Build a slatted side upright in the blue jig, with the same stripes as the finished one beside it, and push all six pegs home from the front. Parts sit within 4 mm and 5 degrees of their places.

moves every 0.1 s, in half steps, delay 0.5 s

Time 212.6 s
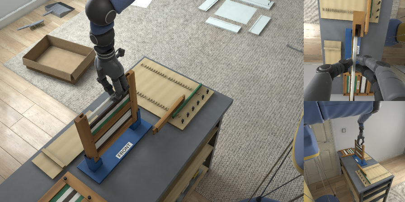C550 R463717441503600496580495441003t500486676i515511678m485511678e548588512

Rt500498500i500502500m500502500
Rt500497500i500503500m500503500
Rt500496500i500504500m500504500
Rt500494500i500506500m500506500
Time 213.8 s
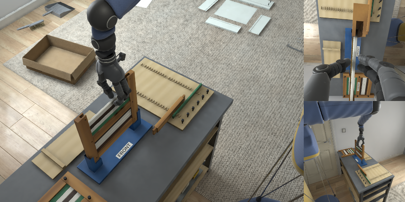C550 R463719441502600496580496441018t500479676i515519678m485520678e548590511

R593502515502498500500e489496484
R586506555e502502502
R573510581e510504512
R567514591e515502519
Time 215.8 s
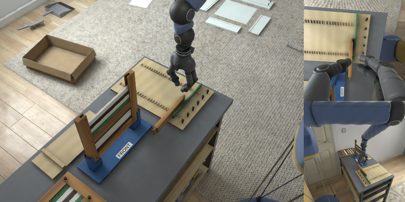C550 R530750484500600500581500441015t500480676i515518678m485518678e596604555

R521538525
R511522514
hold
hold
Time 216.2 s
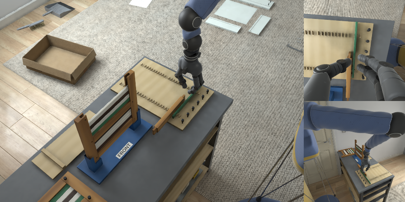C550 R539767496500600500581500441015t500480676i515518678m485518678e608617559

hold
hold
hold
R502502498
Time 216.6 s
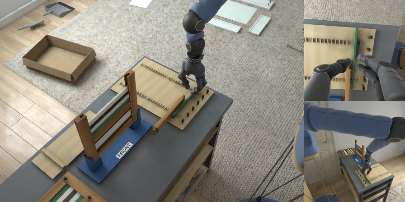C550 R543774501500600500581500441015t500480676i515518678m485518678e613621561

hold
hold
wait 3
R498520502496500494500
R494540500492500490500
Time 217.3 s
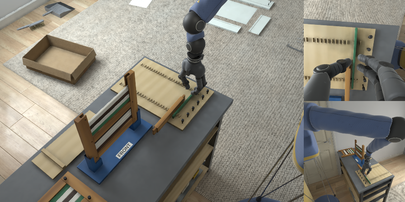C550 R543773500500600500581500441015t500480676i515518678m485518678e613621561

R494548500490500490500
R496548500492500492500
R502540500496500496500
R504530498t500503500i500496500m500495500
R504518498500500500500t500504500i500495500m500494500
R502508500t500504500i500495500e461510479
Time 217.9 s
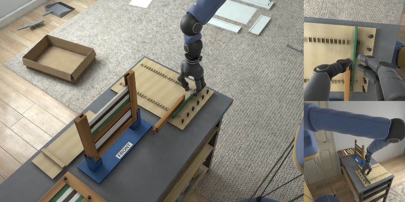C550 R542777500504600497581495441015t500480676i515518678m485518678e610624559

Rt500504500i500495500m500494499e465508481
R502504502t500499500i500495500m500499499
Rt500501500i500499500m500498499
Rt500509496i500494497m500492497
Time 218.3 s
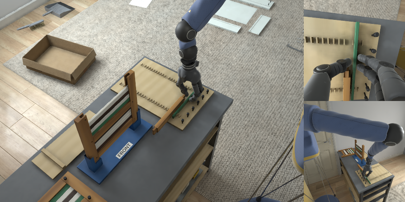C550 R542786500508599494580490441014t500481676i515518678m485517678e606630557

R502502500t500518492i500488494m500486494
R502492500t500524488i500482491m500481491
R502478502i500483492
R502464502t500522489m500482492
